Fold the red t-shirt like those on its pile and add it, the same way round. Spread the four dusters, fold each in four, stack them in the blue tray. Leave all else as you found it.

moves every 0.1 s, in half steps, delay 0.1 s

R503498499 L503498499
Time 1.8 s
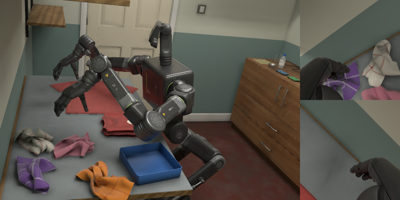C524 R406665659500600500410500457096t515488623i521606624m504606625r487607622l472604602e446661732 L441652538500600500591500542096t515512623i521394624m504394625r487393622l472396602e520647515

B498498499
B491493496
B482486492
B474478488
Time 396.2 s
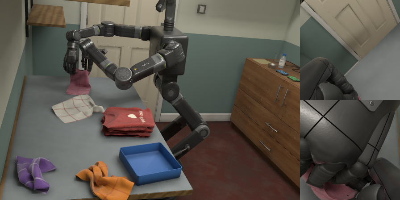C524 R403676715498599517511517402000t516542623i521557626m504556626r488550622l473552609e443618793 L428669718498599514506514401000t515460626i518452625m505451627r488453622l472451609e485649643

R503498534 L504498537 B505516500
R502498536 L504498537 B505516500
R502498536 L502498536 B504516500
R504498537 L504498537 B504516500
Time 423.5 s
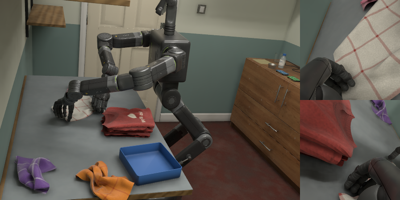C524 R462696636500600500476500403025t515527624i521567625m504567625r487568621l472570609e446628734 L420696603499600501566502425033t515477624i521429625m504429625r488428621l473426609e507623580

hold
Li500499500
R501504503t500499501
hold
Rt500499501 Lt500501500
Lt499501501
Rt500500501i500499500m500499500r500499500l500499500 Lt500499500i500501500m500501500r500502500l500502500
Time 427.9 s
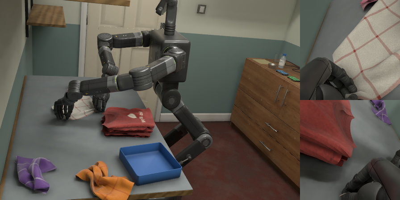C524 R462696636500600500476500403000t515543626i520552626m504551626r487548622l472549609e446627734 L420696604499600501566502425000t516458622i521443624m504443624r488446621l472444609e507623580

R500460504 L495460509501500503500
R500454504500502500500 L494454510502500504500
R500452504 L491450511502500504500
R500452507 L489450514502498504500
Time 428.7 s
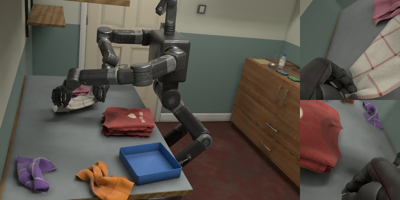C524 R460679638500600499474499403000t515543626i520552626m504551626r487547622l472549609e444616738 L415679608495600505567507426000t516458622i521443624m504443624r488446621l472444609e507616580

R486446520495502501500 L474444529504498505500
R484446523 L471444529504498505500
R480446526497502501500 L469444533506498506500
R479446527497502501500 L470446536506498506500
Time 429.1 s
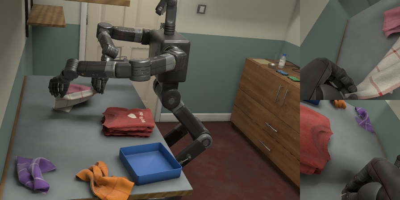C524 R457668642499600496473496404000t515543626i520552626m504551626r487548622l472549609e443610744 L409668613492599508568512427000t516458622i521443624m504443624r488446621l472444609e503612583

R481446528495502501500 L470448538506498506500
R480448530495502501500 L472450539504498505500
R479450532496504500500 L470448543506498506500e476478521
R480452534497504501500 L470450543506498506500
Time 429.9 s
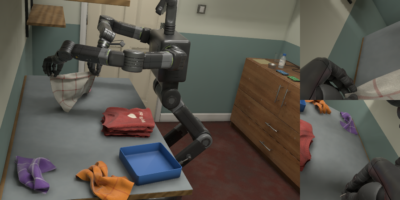C524 R447648654497599490469490406000t515543626i520552626m504551626r487548622l472549609e443601761 L396648630484597516568523431000t516458622i521443624m504443624r488446621l472444609e494606591

R477462547497504501500 L471460553505498508500
R480466546497504501500 L474466552503496506500
R480472546496504502500 L476470553504496505500e477486528
R480476546497506501500 L477476551504498505500e474482531
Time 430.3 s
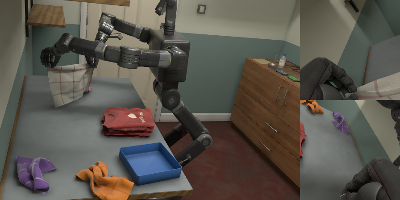C524 R443642662496599488466487407000t515542626i520552626m504551626r487548622l472549609e444600769 L391642639480596519569527432000t516458622i521443624m504443624r488446621l472444609e490604595

R480478546497506501500 L478478550502498504500e474490531
R480480546497506501500 L479480551502498504500e474492531
R480482546497504501500 L479482551502498504500
R481484544497504501500 L481484547502498504500
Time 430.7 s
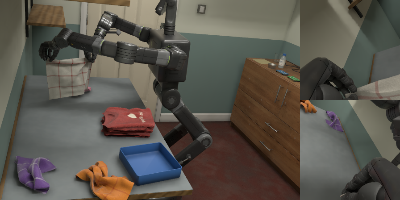C524 R438638672495599486462485409000t515542626i520552626m504551626r487548622l472549609e447600781 L385637651478595521569531434000t516458622i521443624m504443624r488446621l472444609e485601602

R482486543497504501500 L481486544502496504500
R483490541499504502500 L483488541
R484490539499504502500 L484490539502498501500
R487492534 L488492532502498501500
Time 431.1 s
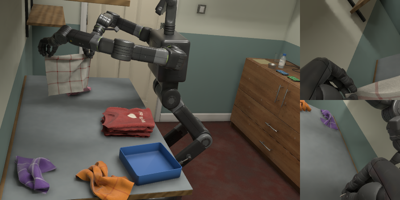C524 R434635680493599484460483410000t515542626i520552626m504551626r487548622l472549609e449601788 L382635659476595522570532436000t516458622i521443624m504443624r488446621l472444609e482601607

R493494519500502500500 L495496520
R499496506 L500496507501500503500
hold
L502498497
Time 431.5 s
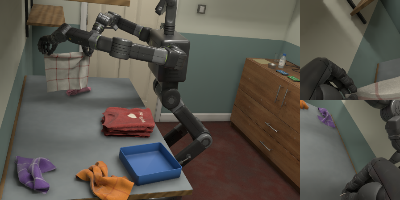C524 R432635685493599484459483410000t515542626i520552626m504551626r487548622l472549609e450601792 L380634664475594522570533437000t516458622i521443624m504443624r488446621l472444609e480600610

hold
hold
hold
hold
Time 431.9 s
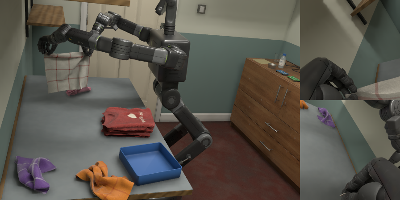C524 R432635684493599484459483410000t515542626i520552626m504551626r487548622l472549609e450601792 L379634663475594523569534437000t516458622i521443624m504443624r488446621l472444609e480601610

R505498499 L504498498
hold
hold
hold
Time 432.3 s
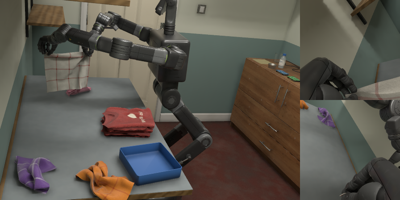C524 R432635684493599484459483410000t515542626i520552626m504551626r487548622l472549609e450601791 L380634663475594523569534437000t516458622i521443624m504443624r488446621l472444609e480601610

hold
hold
hold
hold
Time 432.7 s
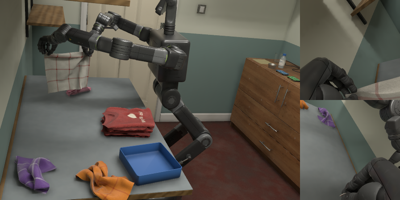C524 R432635684493599484459483410000t515542626i520552626m504551626r487548622l472549609e450601791 L380634663475594523569534437000t516458622i521443624m504443624r488446621l472444609e480601610

hold
hold
hold
hold
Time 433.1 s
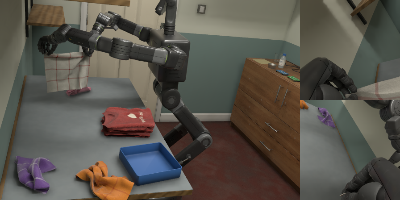C524 R432635684493599484459483410000t515542626i520552626m504551626r487548622l472549609e450601791 L380634663475594523570534437000t516458622i521443624m504443624r488446621l472444609e480601610

hold
hold
hold
hold
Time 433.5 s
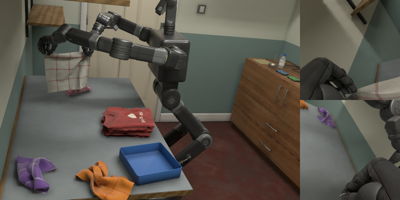C524 R432635684493599484459483410000t515542626i520552626m504551626r487548622l472549609e450601791 L380634663475594523569534437000t516458622i521443624m504443624r488446621l472444609e480601610

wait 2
R506506494e499496497 L504506493
R507514488 L507514488
R509520485 L508520482
R510522483 L507522481500500500500
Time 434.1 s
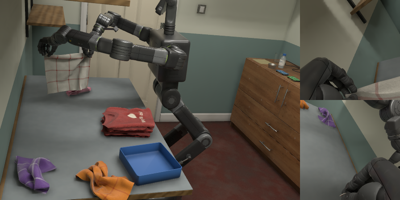C524 R433637682493599484459483410000t515542626i520552626m504551626r487548622l472549609e450601790 L380637661475594523570534437000t516458622i521443624m504443624r488446621l472444609e481602608

R509522480 L506522478
R510522478 L508522479e504510489
R510524478 L510524476498500499500
R513526475 L509524473497500498500
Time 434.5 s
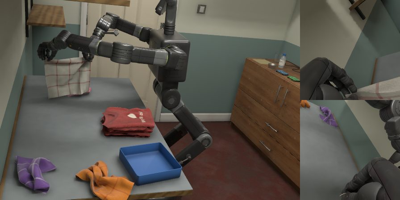C524 R435642678493599485459483410000t515542626i520552626m504551626r487549622l472549609e448603786 L381642657475594522570533436000t516458622i521443624m504443624r488446621l472444609e482604605

R512526472 L510526471498500496500t501489496
R513526470 L510524471498500496500
R513526470 L511526469498500496500m500503499
R514526469 L511526469498500496500i500508498l500501500
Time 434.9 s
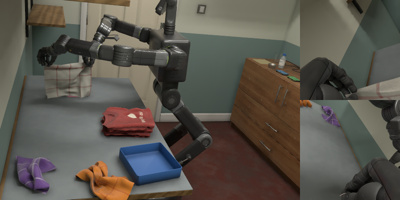C524 R437648672493599485459483410000t515542626i520552626m504551626r487549623l472549609e445606780 L383648651478595520571530436000t516458622i521443624m504443624r488446621l472444609e484607602

R513526466 L510528467497500498500
R513528466e491510464 L511528465497500498500i500509497r500501500
R514528464 L512528463498500496500t501488496m500504499
R513526461 L511526465498500496500
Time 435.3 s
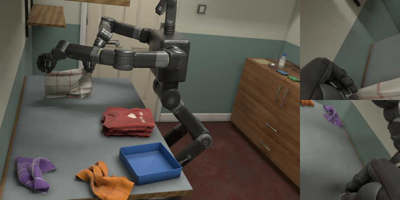C524 R439654665493599485459483410000t515542626i520552626m504551626r487549623l472549609e443608773 L385654643480596519571527435000t516459622i521443625m504444624r488447621l472445609e486611599

R513528461 L511528465496500495500i499509497e507510492
R515528463 L512528463t501487495r500501500l500501500e508508491
R514528464 L512526463497500498500i499510497
R514526464497500501500 L512528463497500498500m500504498
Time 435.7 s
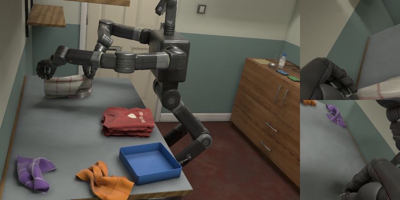C524 R441660657493599485459483410000t515542626i520552626m504551626r487549623l472549609e442612764 L387660635482597517572524435000t516458623i521443625m504444625r488448621l472446609e487613597

R514528464 L511528465496500495500
R514530464 L511530465496500495500i500510496r500501500l500501500
R514528464 L510528467495500497500m501504498
R514528464 L510528467497500498500
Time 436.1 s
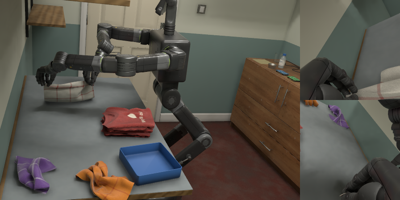C524 R443666650493598484459482410000t515542626i520552626m504551626r487549623l472549609e442616758 L389666629485598514572521434000t516459623i521444625m504444625r488449621l472447609e488615596

R513528466e503516460 L510526467498500496500
R513528466 L510526467498500496500
R512526468 L511526469495500497500
R514526469 L511526469495500497500
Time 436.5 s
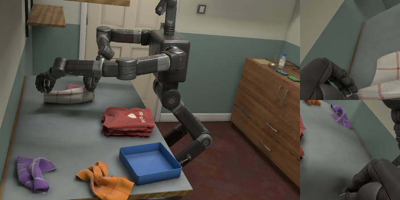C524 R445672642493598484459482410000t515542626i520552626m504551626r487549623l472549609e442620750 L391672621487598513573518434000t517459623i522444625m504444625r488449621l472447609e489619595

R513526470 L511524469
R513524470 L510524471498502496500
R510522471 L509522473498502496500e493508508
R512522472 L508520475497500498500
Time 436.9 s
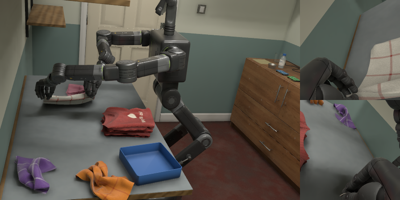C524 R447677635493598484459482410000t515542626i520552626m504551626r487549623l472549609e443624743 L393677615489599511572515433000t517459623i522444625m504444625r488449621l472447609e490622594

R511520474 L508518475497500498500
R510518476 L510518476497500498500
R510518476 L508518479497500498500
R508516479 L508518479497500498500
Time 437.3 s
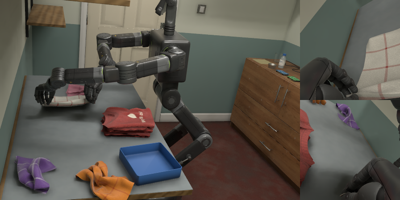C524 R449682629493598484459482410000t515542626i520552626m504551626r487549623l472549609e445628737 L394682609491599509573513432000t517459623i522444625m504444625r488449621l472447609e490623595

R508514482 L506514482
R509512485 L506510485498500499500
R506508490 L505506491
L504500498498500499500
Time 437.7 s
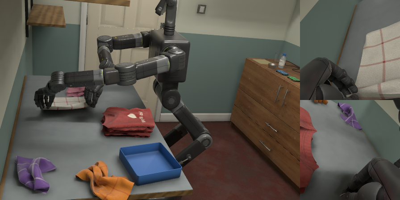C524 R450685625493598484459482410000t515542626i520552626m504551626r487549623l472549609e447631732 L395686605492599507573511432000t517459623i522444625m504444625r488449621l472447609e489626595

hold
R502496504
hold
R502498501e504510498 L503498499
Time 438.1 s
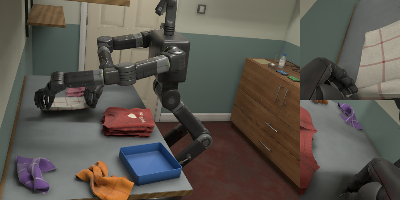C524 R450685625493598484459482410000t515542626i520552626m504551626r487549623l472549609e447631732 L395686605493599507573510432000t517459623i522444625m504444625r488449621l472447609e489625596

R505502496e508520495 L501502494498500499500
R509506493e510526492 L502506489
R509508493e509526489 L502508489497500498500
R509510493e511526490 L503508490497502498500
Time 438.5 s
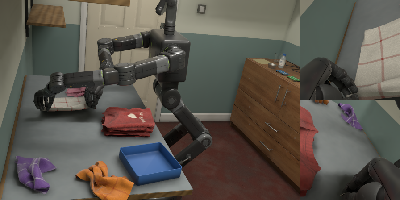C524 R451687624493598484459482410000t515542626i520552626m504551626r487550623l472549609e449635731 L396687603494600506573509432000t517459623i522444625m504444625r488449621l472447609e488626597

R508512495e511526490 L502510492496502495500
R506512497e510528494 L500512496
R506516501e511530497 L500514500497500498500
R504516505r501494497e509526501 L501514503
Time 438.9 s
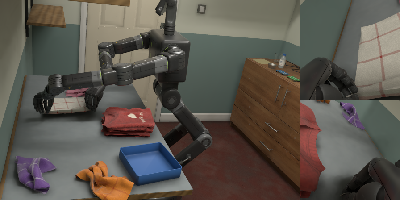C524 R452690622493598484459482410000t515542626i520552626m504551626r487551623l472549609e451641730 L396690601496600504572506431000t517459623i522444625m504444625r488449621l472447609e485628601

R503516506e506518501 L499514506
R502516508e502510501 L499516509
R502514508e502510501 L498512511
R500510507e502510501 L498510511
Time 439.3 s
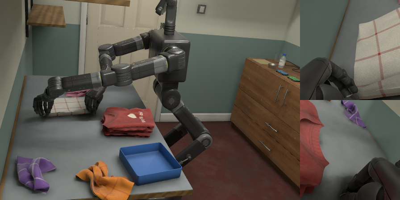C524 R452694623493598484459482410000t515542626i520552626m504551626r486550623l472549609e451643731 L395693602496600504572505431000t517459623i522444625m504444625r488449621l472447609e484630602

R500508507 L498510511
R500504507 L500506507
hold
hold
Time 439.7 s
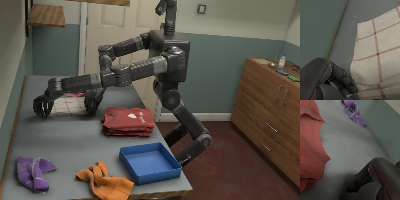C524 R451695624493598484460482410000t515542626i520552626m504551626r486550623l472549609e451645732 L395695603496600504572506431000t517459623i522444625m504444625r488449621l472447609e484631603

L501500503
hold
hold
L502496504
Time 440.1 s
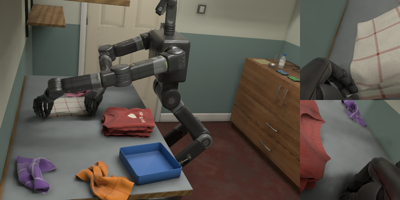C524 R451695624493598484460482410000t515542626i520552626m504551626r486550623l471549609e451645732 L395695604496600504572506431000t517459623i522444625m504444625r488449621l472447609e484631604

hold
hold
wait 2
Lt499492497i499506498m500501500r499496501l500496501
Lt498505500i499495500m500492501r500491501l499491501
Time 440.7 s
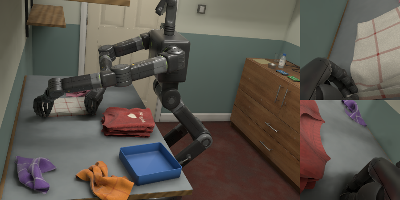C524 R451695624493598484460482410000t515542626i520552626m504551626r486550623l472549609e451645732 L395695604496600504572505431000t517459623i522444625m504444625r488448621l472446609e484631603

Lt498517501i499486500m500486500r500481501l500483501
Lt498520501i500484500m500485500r500485500l501482499
L502498504t499516501r500491499
Lt500507500r500494499l501494499
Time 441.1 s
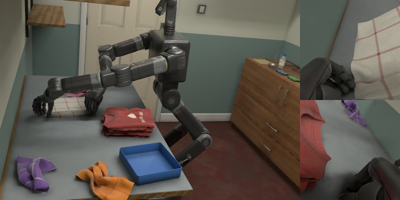C524 R452695624493598484459482410000t515542626i520552626m504550626r487547622l472548609e451645732 L395695604496600504572505431030t515475624i521430625m504430625r487432622l472429610e484631603

R501498503502500501500
hold
hold
hold
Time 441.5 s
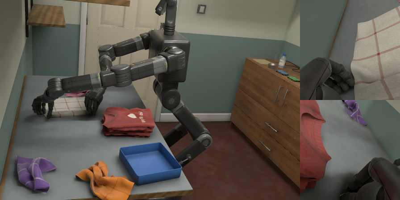C524 R452695624493599485459483410000t515542626i520552626m504550626r487547622l472548609e451644732 L395695604496600504572505431037t515479624i521428625m504428625r488427621l473425609e484631603

R503496499
R505496496 L503498502
R504498493
R504498493 L503496502
R507498492
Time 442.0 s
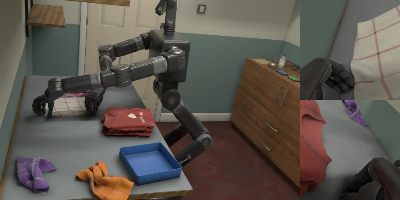C524 R452695623493599485459483410000t515542626i520552626m504550626r487547621l472548609e452644730 L395695603496600504572505431037t515479624i521428625m504428625r488427621l473425609e484631603

R507496492 L503492502
R506496494 L504492500502500501500
R506498494 L507490500504500505500
R507498492 L510492499507500509500
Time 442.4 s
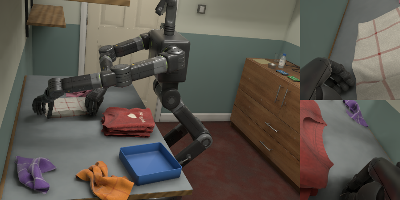C524 R453695621493599485459483410000t515542626i520552626m504550626r487547621l472548609e453644728 L395694603495600505572507431037t515479624i521428625m504428625r488427621l473425609e485631602

R507498492 L511490497507500509500
R507496492 L509490496507500509500
R506498494 L509490496507500509500
R504498498 L511490497509500508500
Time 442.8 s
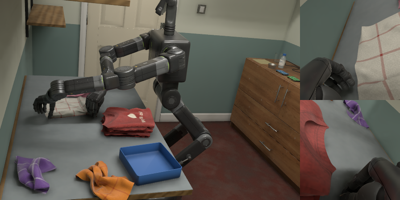C524 R454695619493599485459483410000t515542626i520552626m504550626r487547621l472548609e454645726 L396693602489599510572515432037t515479624i521428625m504428625r488427621l473425609e490631596

L511490497508498507500
L508492498504498505500
L503494502502500504500
hold
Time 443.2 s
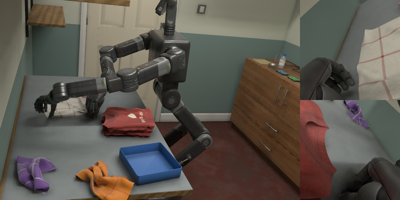C524 R454695619493599485459483410000t515542626i520552626m504550626r487547621l472548609e454645726 L397692601485598514571520433037t515479624i521428625m504428625r488427621l473425609e492632593

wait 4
L502496504
R501496503
L502496504
hold
R501498503
hold
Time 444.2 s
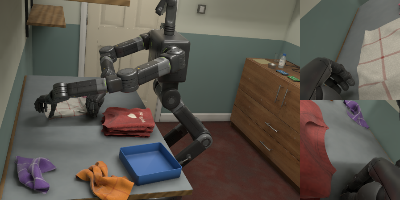C524 R454695619493599485459483410000t515542626i520552626m504550626r487546621l472548609e454645726 L397692602485598514571520433037t515479624i521428625m504428625r488427621l473425609e493632593

Rt502522492i500486495m500494497r501500500l500502500
Rt501508497i501497499m500503499r500509501l499507501
Rt500489499i501512500m500511498r499517502l499518501
Rt500481499i500515500m500517500r499525500l500524500
Rt500478498i500520498m500520500r500519500l501518499
Rt500485499i500514499m500513500r501511499
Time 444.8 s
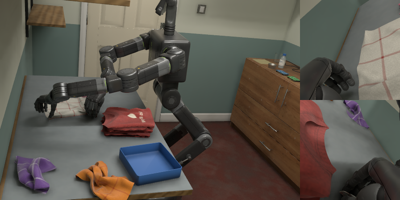C524 R454695619493599485459483410010t515535625i521560626m504560625r487562622l471565610e454645726 L397692602485598514571520433037t515479624i521428625m504428625r488427621l473425609e493632593

Rt500494500i500507500l501503499
Ri500501500m500501500
hold
hold
hold
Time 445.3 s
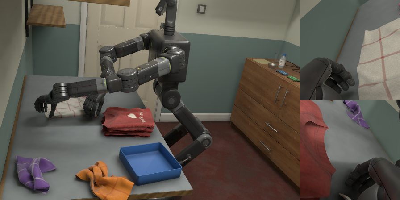C524 R454695619493599485459483410036t515521625i521572625m504572625r488573622l472574609e454644726 L397692602485598514571520433037t515479624i521428625m504428625r488427621l473425609e493632593

R502498501
R502496501
R501494503
hold
R501494503
R502490504
R502480504
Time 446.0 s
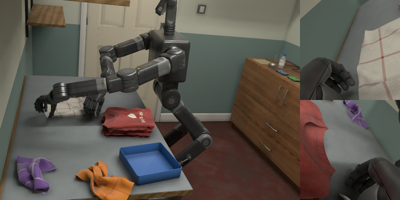C524 R454694619493599485459483410036t515521625i521572625m504572625r488573622l472574609e453644726 L397692602485598514571520433037t515479624i521428625m504428625r488427621l473425609e493632593

R500472507
R499468509t500501500
R500466512
R501464514500502500500
